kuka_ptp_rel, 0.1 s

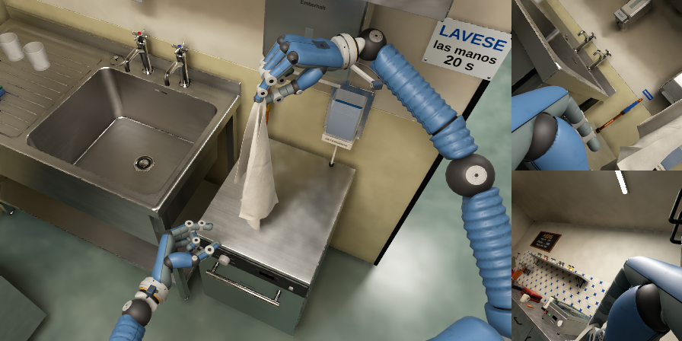R joints 124 6 65 29 23 -70 -65, 750 123 609, -3 77 -64, 5 64 76, 0, tips 26 63 196, 31 86 198, 11 72 101, -19 69 90. L joints 114 78 43 106 39 -28 -50, 664 322 140, 9 -99 -9, -100 -9 0, 23, tips 26 -41 198, 28 -109 200, 11 -70 120, -18 -65 106. Torso joints 14. Camera 28 428 1335, 56 -23 -80, -35 -94 2

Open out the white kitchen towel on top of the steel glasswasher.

L: GRIP(23.3)
